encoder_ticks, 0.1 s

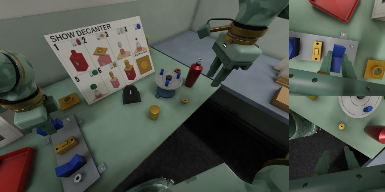R joints 146 74 -104 129 -113 128 -58, 391 -321 984, 0 -1 -100, 92 -38 0, 36. L joints 118 49 -96 125 140 -123 46, 434 226 887, -5 20 -98, 95 30 1, 23. Torso joints 181. Base. Camera 213 -24 1207, 61 -19 -77, -31 -95 0
3705,2894,860,3515,764,3501,1393,36,3385,2601,953,3468,3642,646,2573,23,181,0,0,2048

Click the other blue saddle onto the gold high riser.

3706,2893,860,3515,764,3502,1393,36,3397,2582,945,3549,3657,684,2683,13,181,0,0,2048
